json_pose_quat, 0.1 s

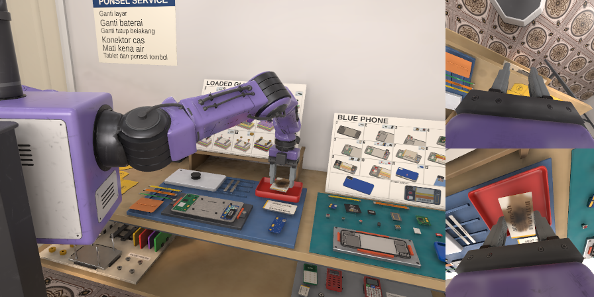R 521 -586 61, 0 1 -100, -41 -91 -1, 57. L 327 72 141, 0 0 -100, 0 100 0, 40. Camera -515 -399 527, 95 2 -32, 2 -100 1
{"right": {"position": [0.521, -0.586, 0.061], "rotation": [0.003, -0.978, 0.207, 0.000], "gripper": 0.057}, "left": {"position": [0.327, 0.072, 0.141], "rotation": [0.000, -0.001, 1.000, -0.001], "gripper": 0.040}}

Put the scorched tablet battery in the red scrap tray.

{"right": {"position": [0.527, -0.599, 0.039], "rotation": [0.001, -0.988, 0.157, -0.003], "gripper": 0.047}, "left": {"position": [0.327, 0.073, 0.141]}}
